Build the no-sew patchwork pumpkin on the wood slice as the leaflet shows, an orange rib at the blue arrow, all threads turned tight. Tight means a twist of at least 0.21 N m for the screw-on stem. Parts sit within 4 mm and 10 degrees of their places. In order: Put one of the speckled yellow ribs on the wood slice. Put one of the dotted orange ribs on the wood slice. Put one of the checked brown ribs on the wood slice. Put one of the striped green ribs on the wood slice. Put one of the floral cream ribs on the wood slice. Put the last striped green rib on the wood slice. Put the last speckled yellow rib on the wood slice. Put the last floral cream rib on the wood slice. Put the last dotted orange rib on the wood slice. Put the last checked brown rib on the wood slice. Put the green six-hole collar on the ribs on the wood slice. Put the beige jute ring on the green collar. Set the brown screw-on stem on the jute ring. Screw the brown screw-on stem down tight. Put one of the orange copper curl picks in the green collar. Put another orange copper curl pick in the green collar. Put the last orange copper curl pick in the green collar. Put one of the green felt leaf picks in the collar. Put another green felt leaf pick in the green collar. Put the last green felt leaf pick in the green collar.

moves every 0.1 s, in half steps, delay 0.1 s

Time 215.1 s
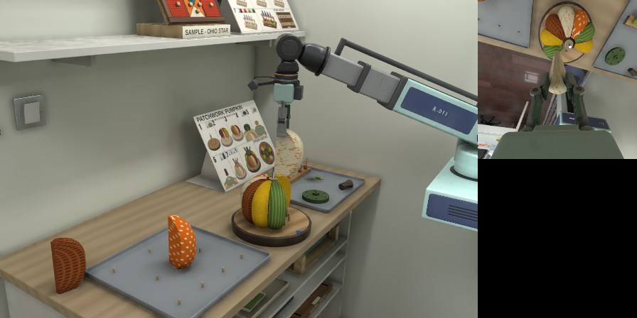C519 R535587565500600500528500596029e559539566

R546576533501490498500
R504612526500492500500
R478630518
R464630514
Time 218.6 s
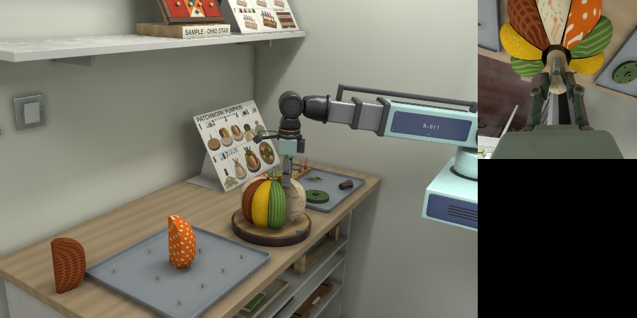C519 R538628573500600500521499598029e563574572

hold
hold
hold
hold
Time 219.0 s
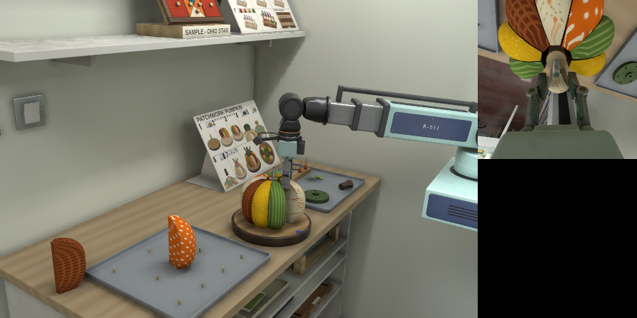C519 R538629573500600500521499598038e563575572

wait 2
R500480500
R498456499
R490424493
R476404484500504500515
R448408465500508500500
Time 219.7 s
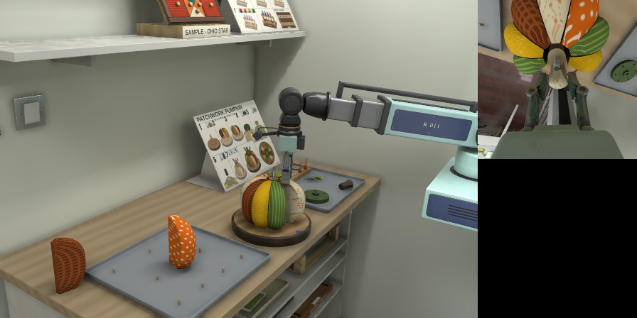C519 R538624573500600500521499598038e562570572

R418426446500512500500
R393458427500516500500
R376488414500518500500
R369506409500520500500
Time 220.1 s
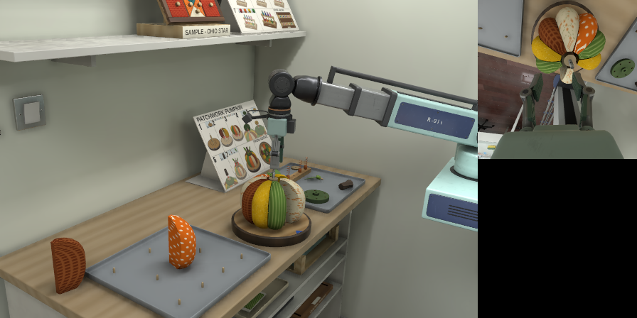C519 R527611566500600501526499596053e551560566

R368516407500520500500
R366518406498520499500
R366520406497520501500
R366518406499520502500
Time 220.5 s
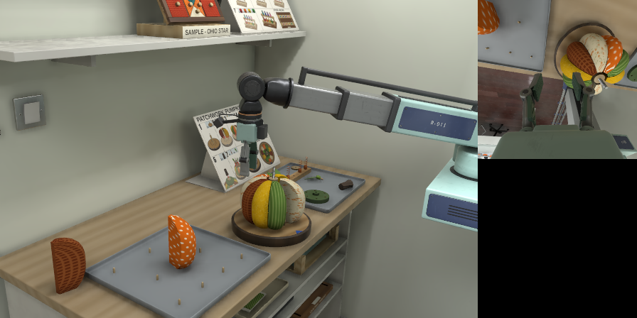C519 R506613551501600501537499593053e530560553

R366520406499520502500
R366520406499520502500
R367520409499520502500
R372518412499518502500
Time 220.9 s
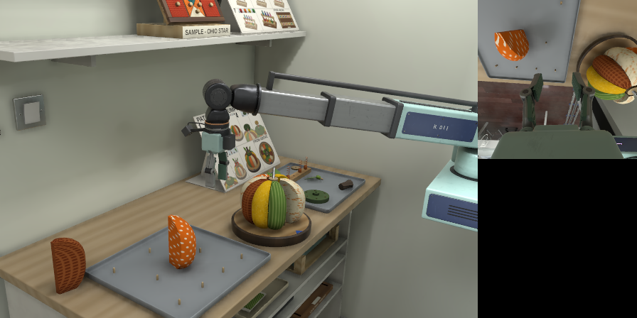C519 R484616536500600501547499588053e509562540

R381520417500516500500
R402532432498512499500
R426546448498508499500
R455554469
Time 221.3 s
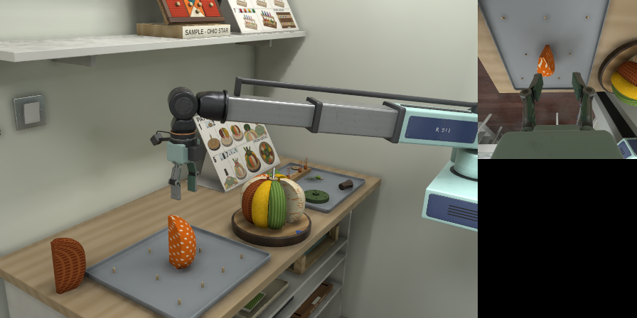C519 R465619523500600501555499583053e489565528

R478552483499502502500
R492536493
hold
hold
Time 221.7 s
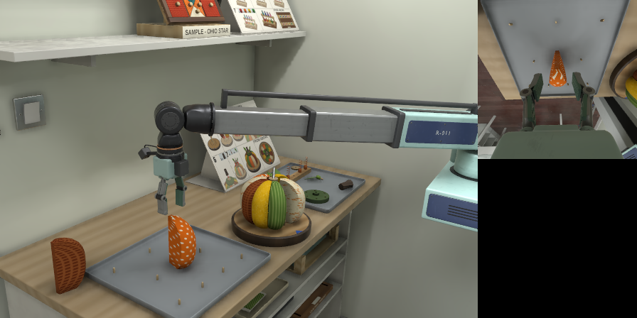C519 R459627519500600500557500582053e484572525

hold
hold
hold
R499510502500502500500
R501520503
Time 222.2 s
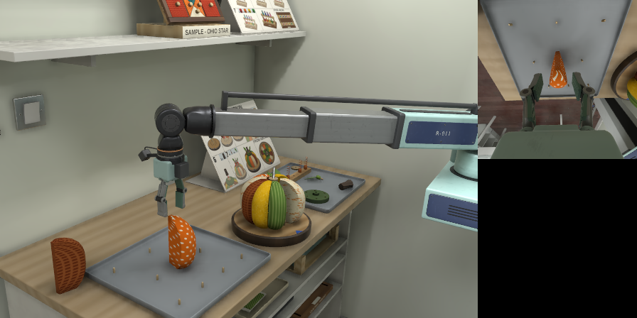C519 R459628519500600500557500582053e484573525

R501526503
R502526501500502500500
R500518500
hold
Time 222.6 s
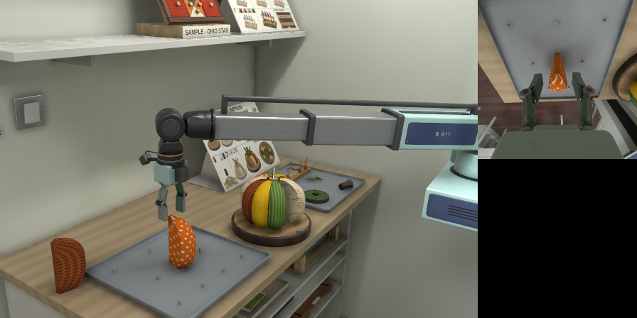C519 R459632519500600500557500582053e484576525

hold
R500500500500500500460
R500500500500500500460
R500500500500500500460
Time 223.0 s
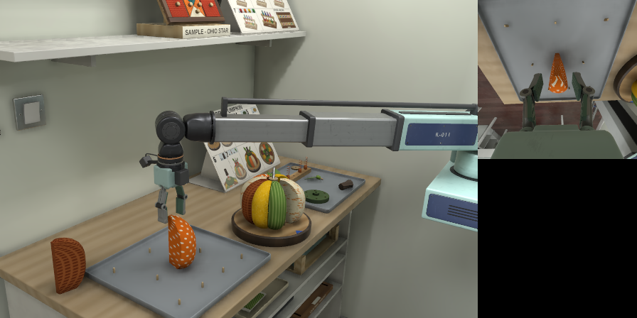C519 R459633519500600500558500582053e484577525

hold
R500500500500500500460
R500502500500500500476
hold
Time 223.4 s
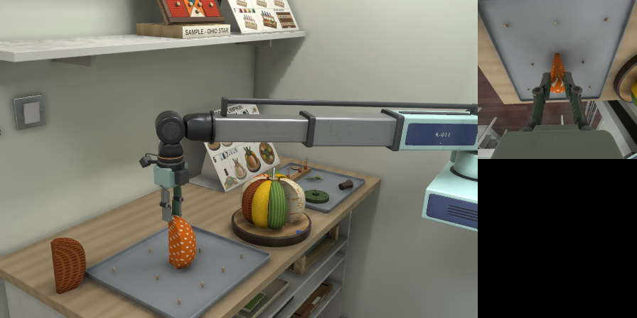C519 R459633519500600500558500582023e484577525

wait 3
R500480500
R502458501
R513438504
R531430509
R561442521500502500500
